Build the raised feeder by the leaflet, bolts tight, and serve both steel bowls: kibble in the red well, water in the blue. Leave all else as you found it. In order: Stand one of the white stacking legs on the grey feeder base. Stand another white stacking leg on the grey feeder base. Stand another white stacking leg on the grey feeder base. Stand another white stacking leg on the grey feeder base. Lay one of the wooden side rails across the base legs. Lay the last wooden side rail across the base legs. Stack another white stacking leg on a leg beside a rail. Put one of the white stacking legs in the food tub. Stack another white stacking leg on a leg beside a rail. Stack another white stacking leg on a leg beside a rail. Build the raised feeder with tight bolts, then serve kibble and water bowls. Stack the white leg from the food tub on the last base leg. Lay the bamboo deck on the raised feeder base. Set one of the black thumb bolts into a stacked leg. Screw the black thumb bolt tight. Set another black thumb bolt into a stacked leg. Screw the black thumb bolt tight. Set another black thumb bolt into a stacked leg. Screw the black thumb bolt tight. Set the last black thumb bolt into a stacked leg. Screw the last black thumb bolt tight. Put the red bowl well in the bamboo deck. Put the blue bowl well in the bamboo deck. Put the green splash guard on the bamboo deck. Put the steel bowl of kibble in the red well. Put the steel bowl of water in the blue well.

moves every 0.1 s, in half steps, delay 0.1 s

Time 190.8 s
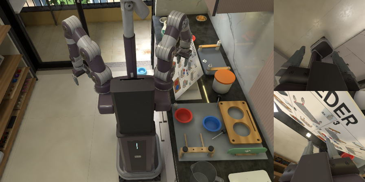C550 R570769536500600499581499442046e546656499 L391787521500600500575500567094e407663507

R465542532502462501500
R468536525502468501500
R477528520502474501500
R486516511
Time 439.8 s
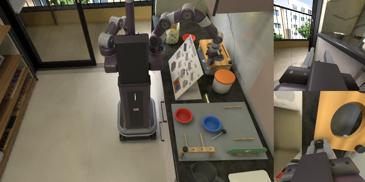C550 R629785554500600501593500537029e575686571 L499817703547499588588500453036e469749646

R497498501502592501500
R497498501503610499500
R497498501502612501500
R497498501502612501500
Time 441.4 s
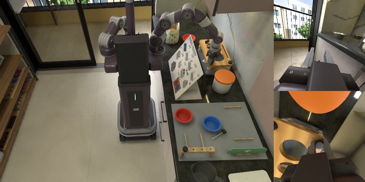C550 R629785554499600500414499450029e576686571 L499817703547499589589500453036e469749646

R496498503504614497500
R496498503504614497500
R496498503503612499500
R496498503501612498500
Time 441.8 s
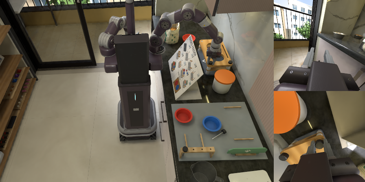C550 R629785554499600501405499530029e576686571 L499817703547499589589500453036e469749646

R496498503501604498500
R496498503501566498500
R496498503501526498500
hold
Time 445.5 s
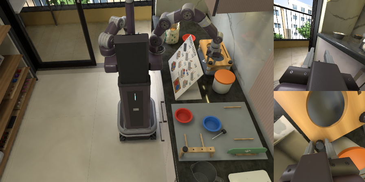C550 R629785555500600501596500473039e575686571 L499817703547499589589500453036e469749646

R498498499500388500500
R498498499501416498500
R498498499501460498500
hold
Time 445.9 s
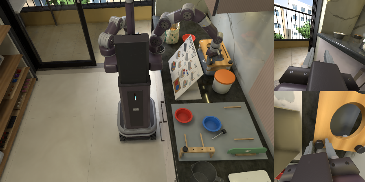C550 R629785555500600501592499539039e575686570 L499817703547499589589500453036e469749646

R498496499500500500462
R498498499
hold
R498498499
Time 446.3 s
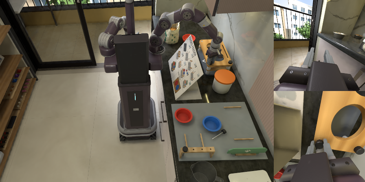C550 R629785555500600501591499540028e575686570 L499817703547499589589500453036e469749646

hold
R498498499500530500500
R498498499500574500500
R498498499500604500500
R498498499502612501500
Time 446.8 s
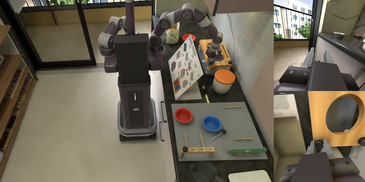C550 R629785555500600501600500507028e575686571 L499817703547499589589500453036e469749646

R498498499502612501500
R496498500502612501500
R496498500502612501500
R496498500502614501500
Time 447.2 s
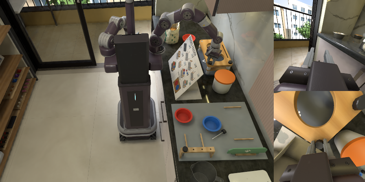C550 R629785555500600500573500431028e575685571 L499817703547499589589500453036e469749646

R496498500502614501500
R495498502504614500500
R495498502504614500500
R495498502504612500500
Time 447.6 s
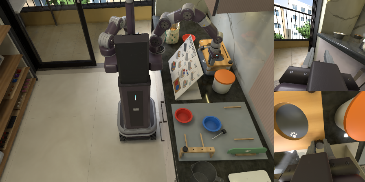C550 R630785554500600500498500400028e575686571 L499817703547499588588500453036e469749646

R495498502504612500500
R494498504504614500500
R494498504504614500500
R496498505504614500500
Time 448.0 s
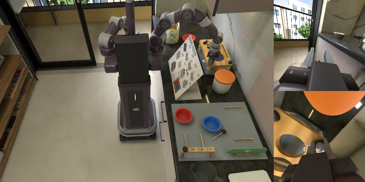C550 R629785554500600499425500434028e575686571 L499817703547499588588500453036e469749646

R496498505505612498500
R496498505504612497500
R497498505504612497500
R497498505504614497500
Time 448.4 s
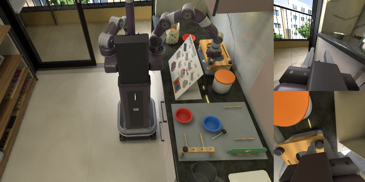C550 R629785554499600500401499510028e575686571 L499817703547499588588500453036e469749646

R497498505504614497500
R498498504503614499500
R498498504501584498500
R498498504501540498500
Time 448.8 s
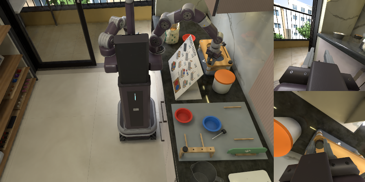C550 R629785554499600501439499579028e575686570 L499817703547499589589500453036e469749646

hold
hold
R497498501500500500500
hold
hold
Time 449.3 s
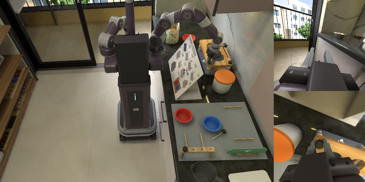C550 R629785554499600501447499585028e575686570 L499817703547499589589500453036e469749646

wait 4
R498498499
hold
R498498499500500500510
hold
hold
hold
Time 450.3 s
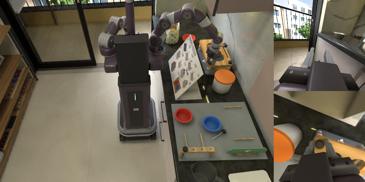C550 R629785554499600501447499585038e576686570 L499817703547499589589500453036e469749646

R497498501501486498500
R499498502501444498500
R499498502501406498500
R499498502500388500500
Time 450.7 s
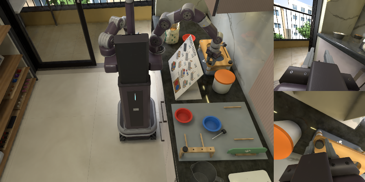C550 R629785555500600501433499575038e575686570 L499817703547499589589500453036e469749646

R497498501498386499500
R498498499498386499500
R498498499500388500500
R498498499500388500500
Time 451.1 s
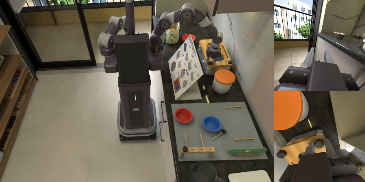C550 R629785555500600501400500502038e575686571 L499817703547499589589500453036e469749646

R498498499500388500500
R498498499498386499500
R498498499498386499500
R498498499500388500500
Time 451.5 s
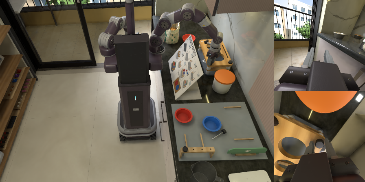C550 R629785555500600501431501428038e575686571 L499817703547499589589500453036e469749646

R498498499500388500500
R498498499498388499500
R497498501498386499500
R497498501500388500500
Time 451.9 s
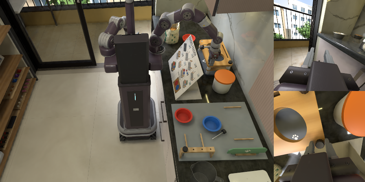C550 R629785555500600501507501400038e575686571 L499817703547499589589500453036e469749646

R498498499500388500500
R499498497498388499500
R498498499498388499500
R496498500498386499500
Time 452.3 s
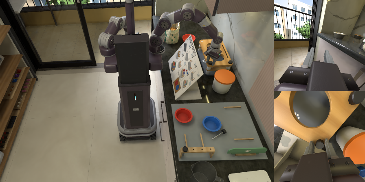C550 R629785555500600501578501437038e575686571 L499817703547499589589500453036e469749646

R496498498500386500500
R498498499500388500500
R500498500499402497500
R498498499499442497500
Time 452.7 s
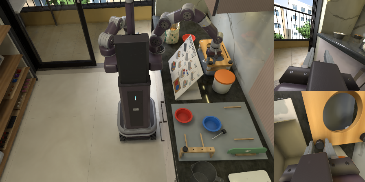C550 R629785555499600501599500516038e575686570 L499817703547499589589500453036e469749646

hold
hold
R498498499500502500462
hold
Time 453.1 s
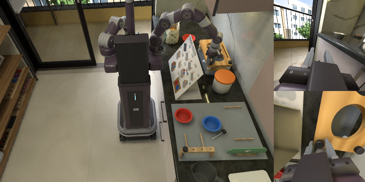C550 R629785555500600501592499540038e575686571 L499817703547499589589500453036e469749646

hold
hold
R498498499500514500500
R498498499502554501500
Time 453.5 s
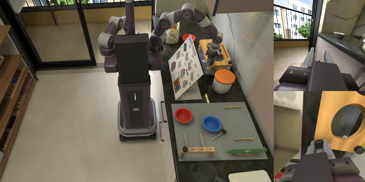C550 R629785555500600501592499540028e575686571 L499817703547499589589500453036e469749646

R498498499502592501500
R498498499502610501500
R497498501502614501500
R497498501502614501500
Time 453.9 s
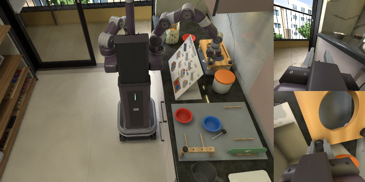C550 R629785555500600501599500484028e575686571 L499817703547499589589500453036e469749646

R496498500502612501500
R496498500503612499500
R496498500504612500500
R496498500504614500500
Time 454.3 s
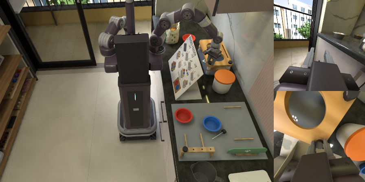C550 R629785555500600500555500417029e575686571 L499817703547499589589500453036e469749646

R495498502504614502500
R495498502504614500500
R495498502504612500500
R495498502504612500500
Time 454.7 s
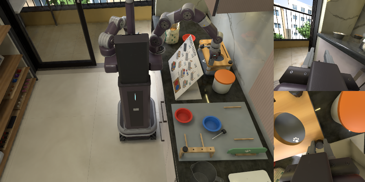C550 R629785554500600500475500403028e575686571 L499817703547499588589500453036e469749646

R496498503504614500500
R496498503504614500500
R496498503504614500500
R496498505504612497500
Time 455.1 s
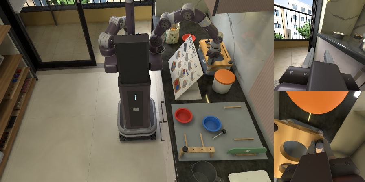C550 R629785554500600500412499453028e575686571 L499817703547499588588500453036e469749646

R496498503504612497500
R498500504503614499500
R498500504503614499500
R498498504501614498500
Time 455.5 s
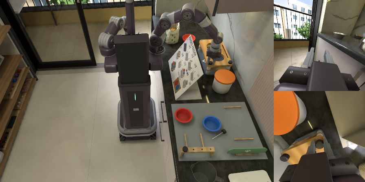C550 R629785554499600501406499533028e576686570 L499817703547499589589500453036e469749646

R498498504501600498500
R498498504501558498500
hold
hold
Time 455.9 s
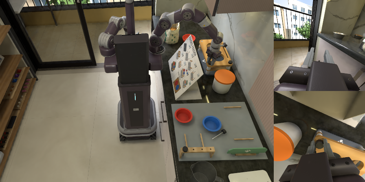C550 R629785554499600500446499584028e575686571 L499817703547499589589500453036e469749646

R497498501500500500500
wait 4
R497498501500500500500
hold
hold
hold
R498498499500500500510
hold
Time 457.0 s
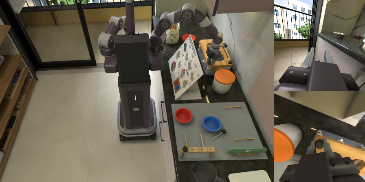C550 R629785554499600500447499585028e575686570 L499817703547499589589500453036e469749646

hold
hold
R497498501501482498500
R499498502501438498500
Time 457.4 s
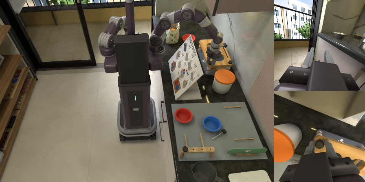C550 R629785554499600500447499585038e576686570 L499817703547499589589500453036e469749646

R499498502501402498500
R499498502500390500500
R498498499498388499500
R498498499498388499500
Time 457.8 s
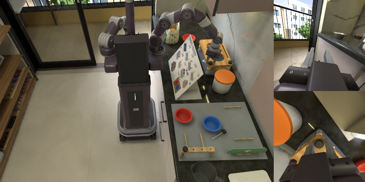C550 R629785555500600501408500540038e575686571 L499817703547499589589500453036e469749646

R498498499500386500500
R498498499500386500500
R498498499500388500500
R498498499498388499500
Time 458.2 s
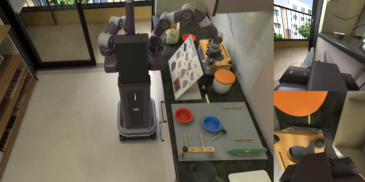C550 R629785555500600501409501460038e575686571 L499817703547499589589500453036e469749646

R498498499498388499500
R497498501500386500500
R497498501500386500500
R498498499498388499500
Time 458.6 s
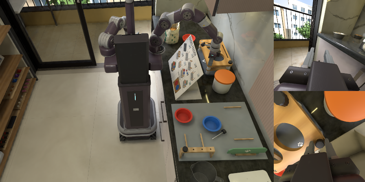C550 R629785555500600501468501405038e575686571 L499817703547499589589500453036e469749646

R496500498498388499500
R498498499500388500500
R498498499500388500500
R498498499498386499500
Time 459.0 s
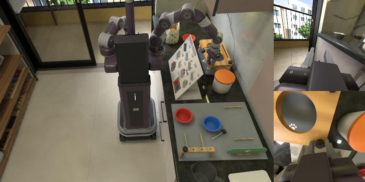C550 R629785555500600501548501412038e575686570 L499817703547499589589500453036e469749646

R498498499498386499500
R498498499498388499500
R498498499501388498500
R498498499501388498500
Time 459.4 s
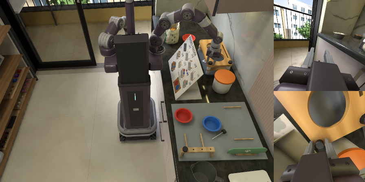C550 R629785555500600501597500476038e575686571 L499817703547499589589500453036e469749646

R498498499498404499500
R498498499498446499500
hold
hold
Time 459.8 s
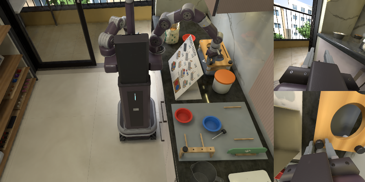C550 R629785555500600501592500539038e575686571 L499817703547499589589500453036e469749646

R496498498500502500462
hold
R497498501
hold
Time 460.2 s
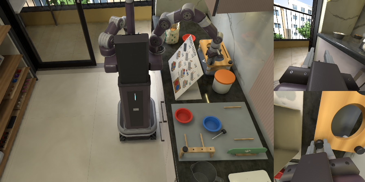C550 R629785555500600501592500540029e575686571 L499817703547499589589500453036e469749646

R497498501500516500500
R497498501500558500500
R497498501502596501500
R497498501502612501500
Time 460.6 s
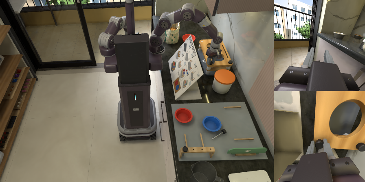C550 R629785555500600501597500522029e575686571 L499817703547499589589500453036e469749646

R497498501502614501500
R497498501502612501500
R497498501503612499500
R496498500503614499500
